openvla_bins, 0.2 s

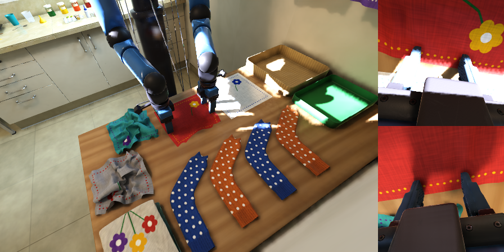R -98 -4 775, 8 63 77, 48 65 -58, 60. L 89 -95 830, 8 63 77, -46 -66 59, 60. Base. Camera 601, -8 -63 -77

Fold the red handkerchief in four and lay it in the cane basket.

128 128 128 128 128 128 153 128 128 128 128 128 128 151 128 128 128
